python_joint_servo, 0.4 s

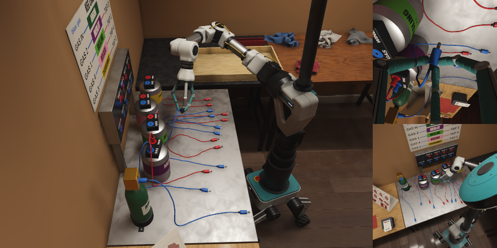R joints 133 66 -109 106 -65 72 81, 549 -190 263, 27 39 -88, -74 67 7, 12, tips 0 -17 199, 10 6 199, -6 5 197. Torso joints 241. Base. Camera 848 792 1181, -22 -68 -70, -94 33 -2
arm.servo_j([2.328, 1.160, -1.901, 1.849, -1.135, 1.258, 1.417])
arm.gripper.move(0.012)
arm.move_thumb(0.000, -0.017, 0.199)
arm.move_index(0.010, 0.006, 0.199)
arm.move_middle(-0.006, 0.005, 0.197)
torso.move(0.241)
base.move(0.000, 0.000, 0.000)

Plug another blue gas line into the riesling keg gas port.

arm.servo_j([2.137, 1.271, -1.884, 1.679, -0.875, 0.848, 0.964])
arm.gripper.move(0.000)
arm.move_thumb(0.000, 0.004, 0.192)
arm.move_index(-0.001, -0.011, 0.192)
arm.move_middle(0.001, -0.009, 0.191)
torso.move(0.240)
